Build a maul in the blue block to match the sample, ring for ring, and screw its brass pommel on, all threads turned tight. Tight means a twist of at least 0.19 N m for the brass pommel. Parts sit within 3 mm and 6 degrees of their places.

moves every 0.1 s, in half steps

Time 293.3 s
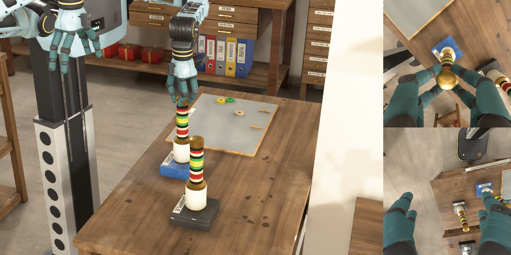C528 R429626576500600500552500585112t519434631i519566631m481566631r481434631e361605581 L496676624500600500548500412013t520513630i519484631m481488630r481514631e505619700

L498498503497586501500
L500498504500544500500
Lt499491496i501522490m501516493r501480490
Lt498495498i501516494m501510496r501486494
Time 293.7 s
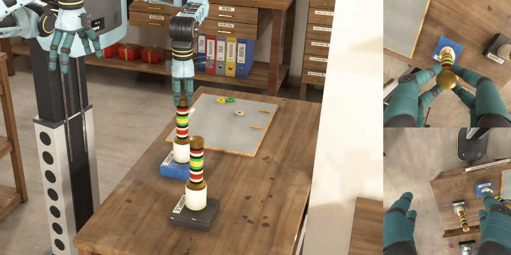C528 R430626576500600500552500585112t519434631i519566631m481566631r481434631e361605581 L496676624500600500511500401013t520513630i519484631m481488630r481514631e505620700

Li501516493m501510496r501486494
Lt499496499i501512496m501507497r501489496
L500498504500498500500t500498500i500504499m500503499r500496499
L500498504500494500500t501500500i500499500m500499500r500501500
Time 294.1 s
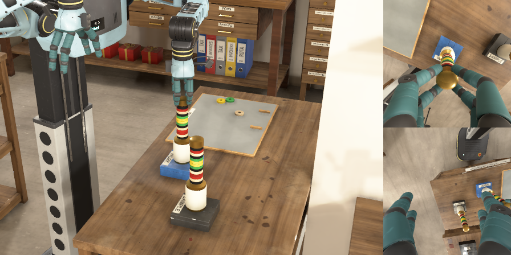C528 R429626576500600500552500585112t519434631i519566631m481566631r481434631e361605581 L496676624500600500512500401014t519514630i519484631m481486630r481515631e505619700

L500498504500492500500t501502500i500497500m500498500r500503500
L498498503500482500500t500504500i500495500m500496500r500505500
L498498503500448500500t499508500i500492500m500491500r500508500
L498498503500408500500t499509500i500494500m500490500r500507500e499496497
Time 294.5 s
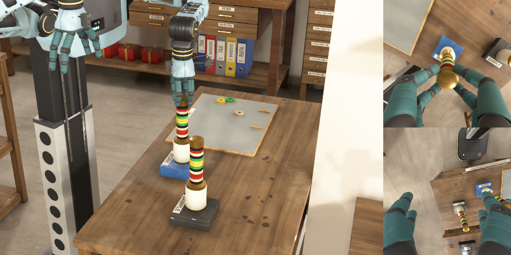C528 R429626576500600500552500585112t519434631i519566631m481566631r481434631e361605581 L496675624500600500520500402021t520518630i519480631m481483630r481519631e505620700

L500500504500380500500t499505501m500494501
L500498504500372500500i500499500r500502500
L498498503500370500500e499498497
L498498503500370500500
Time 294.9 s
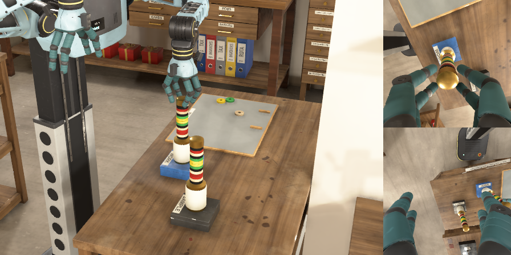C528 R429626576500600500552500585112t519434631i519566631m481566631r481434631e361605581 L496675624500600500579500438032t518524631i519476631m481476631r481524631e505619701

L498500503502368501500
L498500503502368501500e498500496
L500498504500368500500
L500498504500370500500
